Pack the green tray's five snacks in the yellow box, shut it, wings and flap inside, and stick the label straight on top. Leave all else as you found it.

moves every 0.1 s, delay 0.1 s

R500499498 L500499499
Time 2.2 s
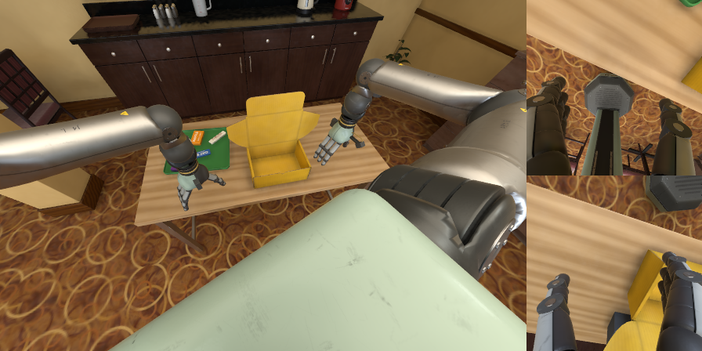C556 R575641373501600500416500446126t500425645i523574647m500574647r477574647e618555318 L446640325500600500584500555126t500576645i523426647m500426647r477426647e399544274 E467556

L493499497500494500500t500496500i500504500m500504500r500504500e498494498
L482498494500485500500t500492500i500508500m500508500r500508500e492487493
L469497490500477500500t500490500i500510500m500510500r500510500e484483486
L458496487500469500500t500489500i500510500m500510500r500510500e475490479
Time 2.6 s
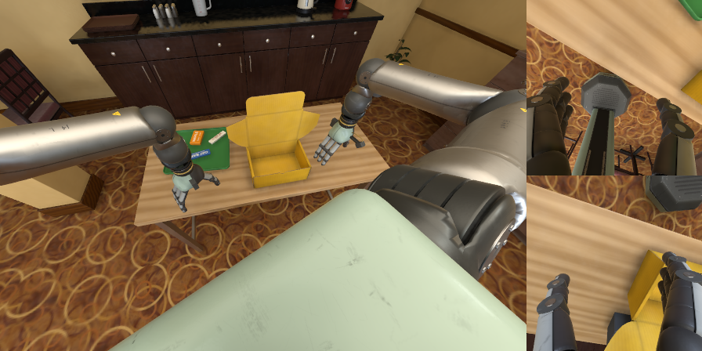C556 R575641373500600499416500446126t500425645i523574647m500574647r477574647e617555318 L441640323499600500575501566121t500570645i523432647m500432647r477432647e398541272 E467556

L453497486500465500500t500491500i500510500m500510500r500510500e472498476
L454497487500464500500t500492500i500511500m500511500r500511500e477493477
L458497488500464500500t500494500i500511500m500511500r500511500e480494478
L461496489500464500500t500494500i500504500m500504500r500504500e481501479
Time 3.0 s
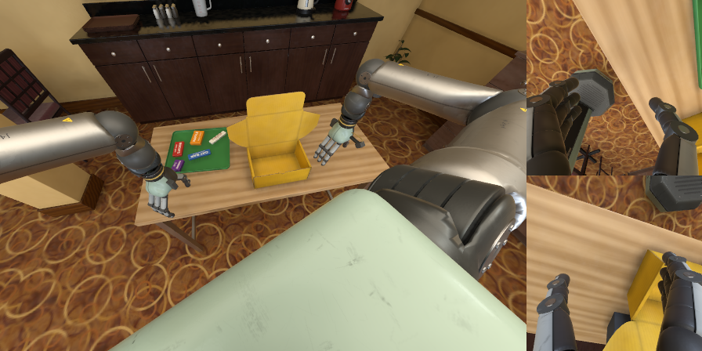C556 R575641373501600499416500446126t500425645i523574647m500574647r477574647e618554318 L422638318500600500531500595098t500560646i523445647m500445647r477445647e387537263 E467556

L463497489500465500500t500493500i500504500m500504500r500504500e482506480
L463498489500464500500t500498500i500500499m500500499r500500499e484504480
L465498490500464500500t500496500i500506500m500506500r500506500e488498483
L468497491500464500500t500501499i500501500m500501500r500501500e492495487
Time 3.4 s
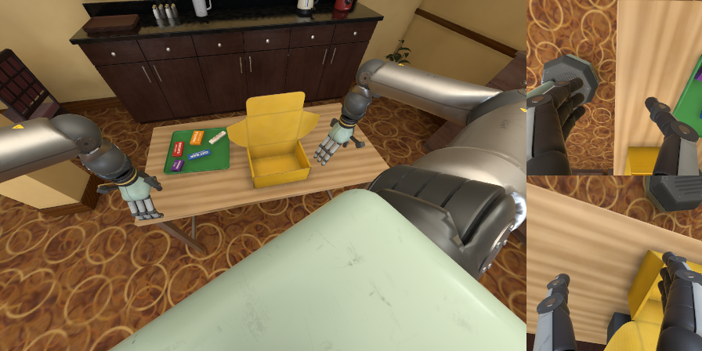C556 R575641373501600499416500446126t500425645i523574647m500574647r477574647e618554318 L406638314500600500478500597088t500555646i523449646m500449646r477449646e379538253 E467556

L470497491500464500500t500498499
L470497491500464500500t500495500i500502500m500502500r500502500
L468497490500464500500t500486500i500507500m500507500r500507500
L466498490500465500500t500498500i500501500m500501500r500501500e494498488
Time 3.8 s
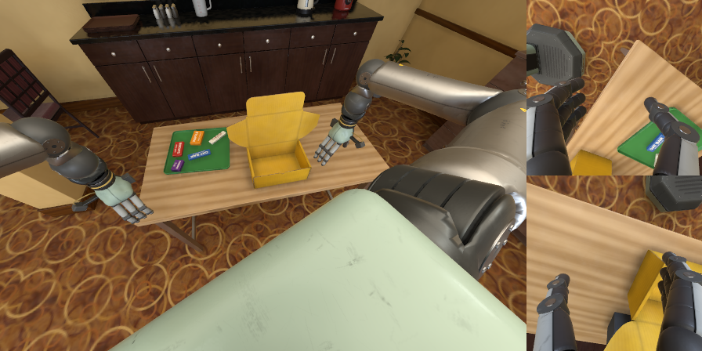C556 R575641374501600499416500446126t500425645i523574647m500574647r477574647e618555318 L392637310500600500430500571083t500552645i523452647m500452647r477452647e374538245 E467556

L464498489500464500500i500497500m500497500r500497500e495494488
L462496489500465500500e494499487
L458496488500464500500i500497500m500497500r500497500e493503486
L457497488500464500500
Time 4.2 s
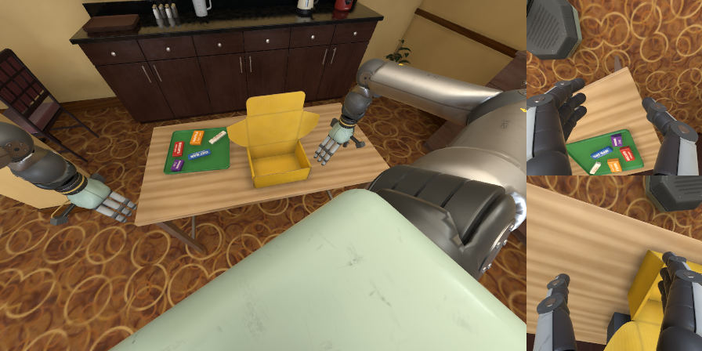C556 R575641374501600499416500446126t500425645i523574647m500574647r477574647e618555318 L376635306500600500403500525082t500550645i523451647m500451647r477451647e370537238 E467556

L454497487500464500500
L454497487500466500500
L460497488500471500500
L472498491500478501500
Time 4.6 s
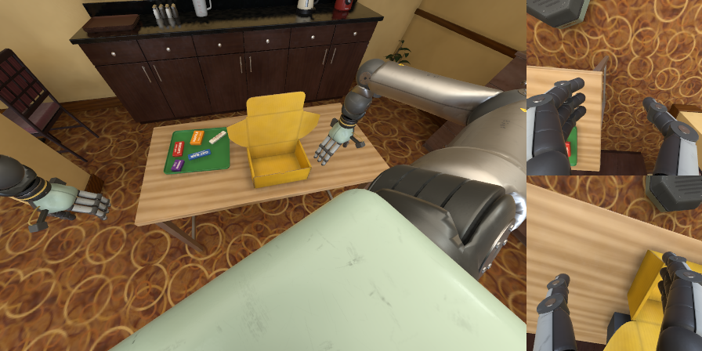C556 R575641374501600500416500446126t500425645i523574647m500574647r477574647e618555318 L357635301501600500404501473083t500551645i523451647m500451647r477451647e368539232 E467556

L484499494500487501500
L494499497500495500500
L499499499500499500500
hold
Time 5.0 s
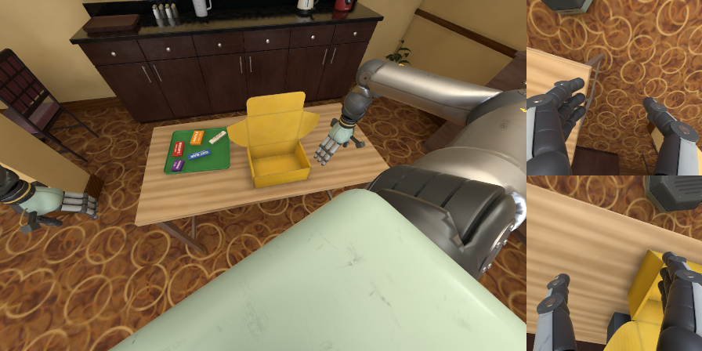C556 R575641374501600500416500446126t500425645i523574647m500574647r477574647e618555318 L351634299501600500410501457083t500551645i523451647m500451647r477451647e367541231 E467556

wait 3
L500499498
hold
L500499498
hold
hold
R500498499 L500498498
R500493499e499492502 L500494498e501494503
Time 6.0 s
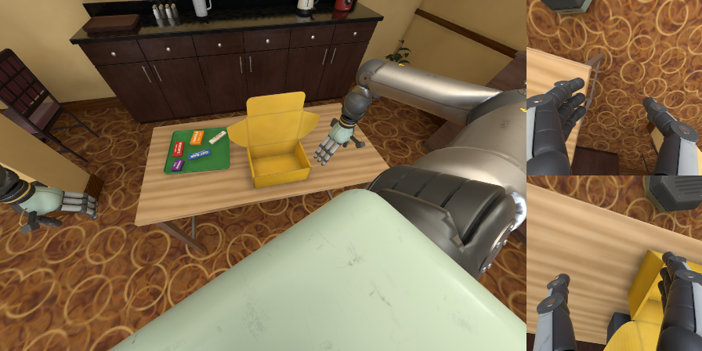C556 R575641374501600500416500446126t500425645i523574647m500574647r477574647e618555318 L351634299500600500410500457083t500551645i523451647m500451647r477451647e367541231 E467556

R500486498e499485501 L500487499e501486503
R500479498e499478501 L501480499e501481503
R501474498e499475502 L501475498e501478502
R501475497e499474502 L500476498e501479502
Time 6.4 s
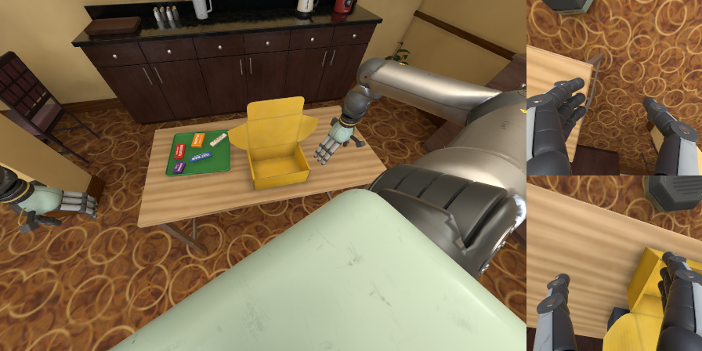C556 R575640374500600500416500446126t500425645i523574647m500574647r477574647e618556318 L351633299500600500410500457083t500551645i523451647m500451647r477451647e367541231 E467556

R500476498e499474502 L500477499e501479503
R500478499e498474503 L500479499e501480503
R500479499e498476502 L500479499e501480503
R500479498e499476502 L500479498e501481502
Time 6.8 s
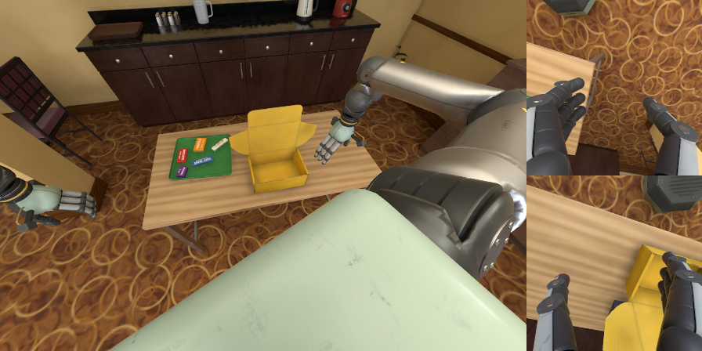C556 R575639374501600499416500446126t500425645i523574647m500574647r477574647e618555318 L351632299500600500410500457083t500551645i523451647m500451647r477451647e367540231 E467556

R501479498e499477502 L500480498e501481502
R501483498e499480502 L500484498e501484503
R500489498e498482503 L500490499e501488504
hold
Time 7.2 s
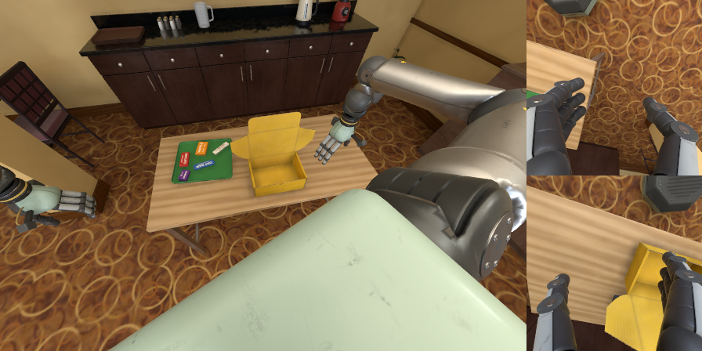C556 R575639374501600500416500446126t500425645i523574647m500574647r477574647e618555318 L351633299500600500410500457083t500551645i523451647m500451647r477451647e367540231 E467556

hold
hold
hold
hold
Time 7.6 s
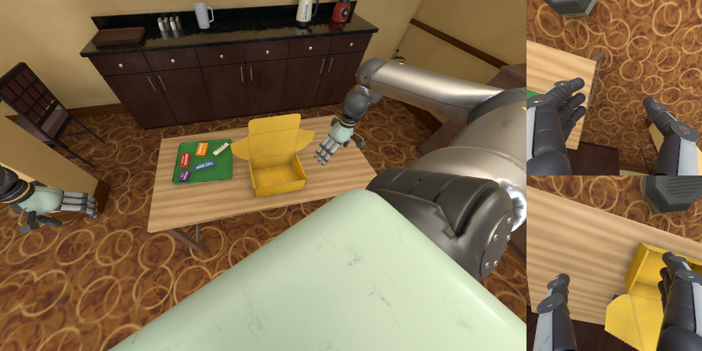C556 R575640373501600499416500446126t500425645i523574647m500574647r477574647e618554318 L351634299500600500410500457083t500551645i523451647m500451647r477451647e367540231 E467556

B503498497
B509494490
B518487480
B528480469
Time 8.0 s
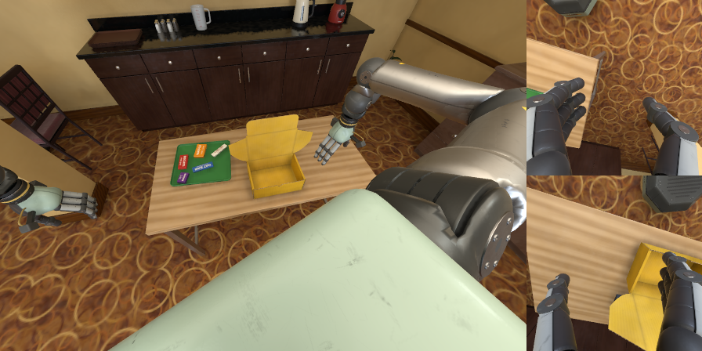C556 R575639374501600500416501446126t500425645i523574647m500574647r477574647e618554320 L351634300500600501410501457083t500551645i523451647m500451647r477451647e367540231 E467556

B535475461
B541470454
R502501501 B546466449
B550463443
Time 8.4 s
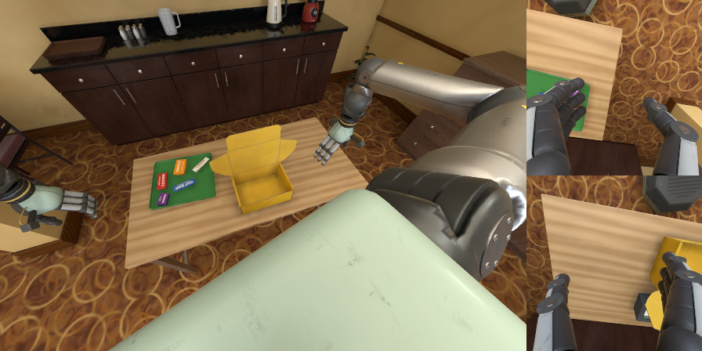C556 R575640374501600499416501446126t500425645i523574647m500574647r477574647e616553318 L351634300501600500410501457083t500551645i523451647m500451647r477451647e368540225 E467556

B549462443
B549462443
B548464445
B545467448
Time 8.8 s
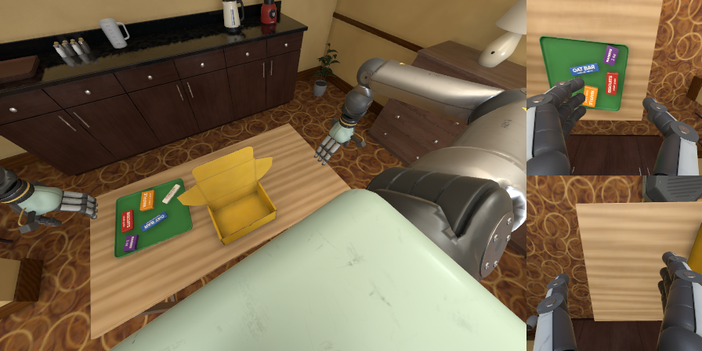C556 R575640373501600499416500446126t500425645i523574647m500574647r477574647e616554317 L351634299500600500410500457083t500551645i523451647m500451647r477451647e367539224 E467556

B539471455
B533476462
B526482471
B517488481
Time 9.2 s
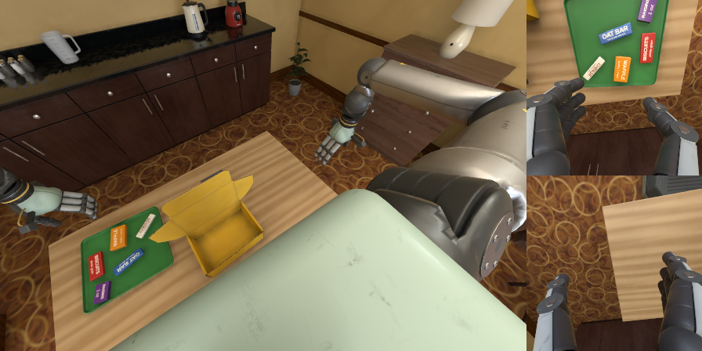C556 R575640373500600499416500446126t500425645i523574647m500574647r477574647e617554316 L351634298500600500410500457083t500551645i523451647m500451647r477451647e367539225 E467556

B508495491
hold
hold
hold
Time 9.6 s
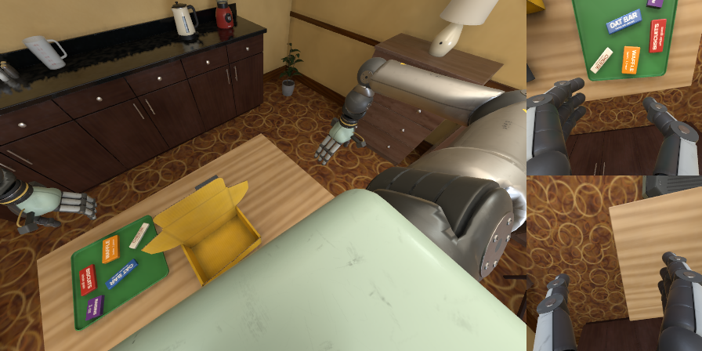C556 R575640373500600500416500446126t500425645i523574647m500574647r477574647e618555317 L351633298500600500410500457083t500551645i523451647m500451647r477451647e367539230 E467556

hold
hold
L500500500 E505500
E525500
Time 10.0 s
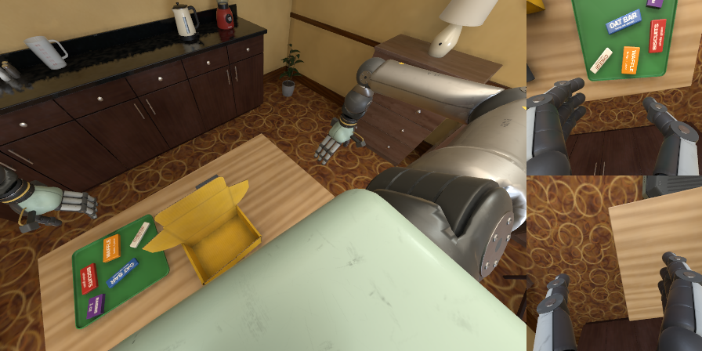C556 R575640374501600499416500446126t500425645i523574647m500574647r477574647e618554318 L351634299500600500410500457083t500551645i523451647m500451647r477451647e367539231 E467556

E557500
E591500
R499498498 E616501
L500499499 E627501
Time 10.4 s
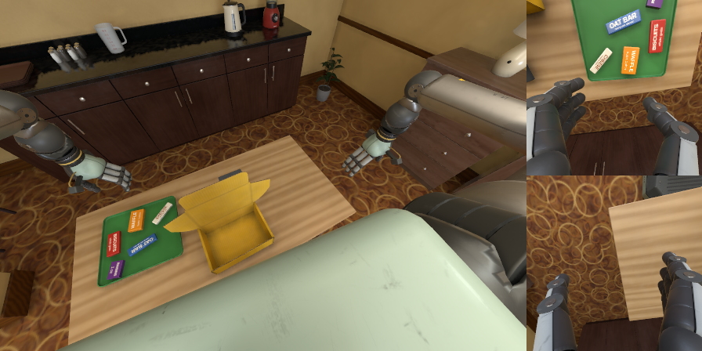C556 R609640350500600499405500469126t500425645i523574647m500574647r477574647e636554285 L373634335500600500402500482083t500551645i523451647m500451647r477451647e371540265 E482556

E622501
E601500
E567500
hold
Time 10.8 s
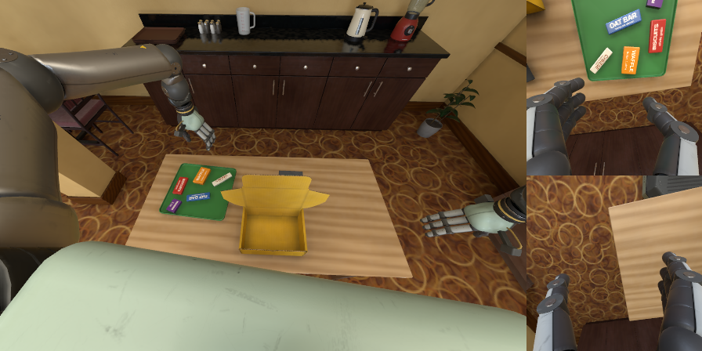C556 R653640283500600499402500519126t500425645i523574647m500574647r477574647e645554213 L439633384500600500405500531083t500551645i523451647m500451647r477451647e403539323 E511556

hold
hold
hold
hold
hold
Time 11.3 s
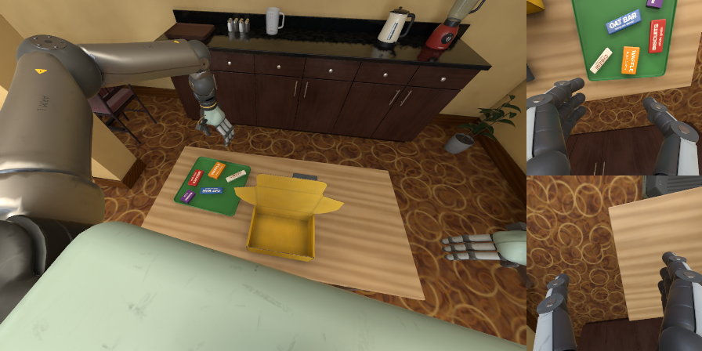C556 R656640271500600499404500527126t500425645i523574647m500574647r477574647e644554202 L451633388500600500408500539083t500551645i523451647m500451647r477451647e411539331 E516556

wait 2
R498499499
R498500499500499500500
R497501498
R496501498501498501500
R494502499501497501500
R494503499501497501500
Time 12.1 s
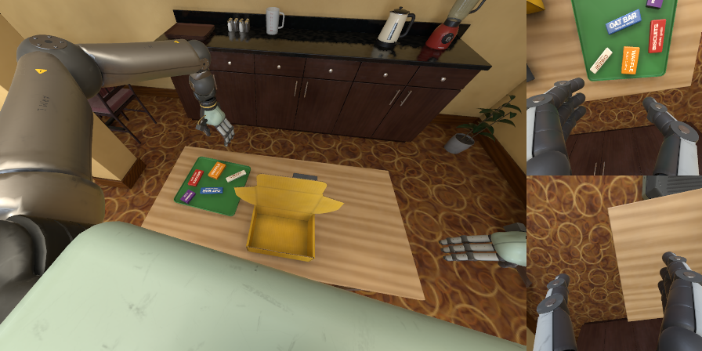C556 R656641271499600500403499525126t500425645i523574647m500574647r477574647e643554201 L451634388500600500408500539083t500551645i523451647m500451647r477451647e411539330 E516556

R493504499500497501500e499502501
R491504500501496501500e500504502
R490504501501495501500e499504502
R489505501501494501500e499504501
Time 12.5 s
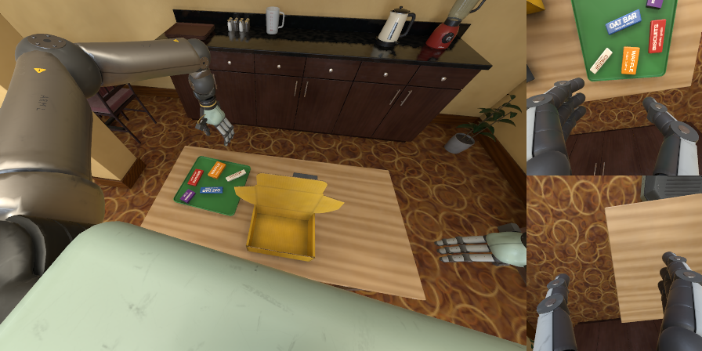C556 R653642271498600501402498520126t500425645i523574647m500574647r477574647e643556201 L451633388500600500408500539083t500551645i523451647m500451647r477451647e411539330 E516556

R487506502502494502500e500506503
R485507503502493502500e500503502
R484507503502492502500e500506503
R482506505502492502500e500507504
